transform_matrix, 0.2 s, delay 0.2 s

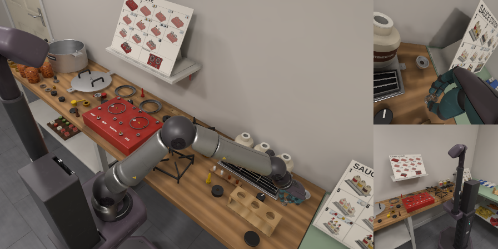R 513 -486 93, 0 0 -100, 69 -73 0, 14, tips 15 30 124, 24 58 126, 6 60 125, -10 40 59, -21 40 54. Base. Camera -200 -519 942, 60 46 -65, 64 -77 5
matrix: 0.726 0.688 -0.001 0.513 0.688 -0.726 0.002 -0.486 0.000 -0.002 -1.000 0.093; gripper: 0.014; thumb: 0.015 0.030 0.124; index: 0.024 0.058 0.126; middle: 0.006 0.060 0.125; ring: -0.010 0.040 0.059; little: -0.021 0.040 0.054
base: 0.000 0.000 0.000

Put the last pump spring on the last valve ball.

matrix: 0.613 0.790 -0.004 0.590 0.790 -0.613 0.002 -0.447 -0.001 -0.004 -1.000 0.173; gripper: 0.001; thumb: 0.016 0.040 0.122; index: 0.023 0.053 0.124; middle: 0.006 0.057 0.123; ring: -0.010 0.041 0.057; little: -0.021 0.040 0.052
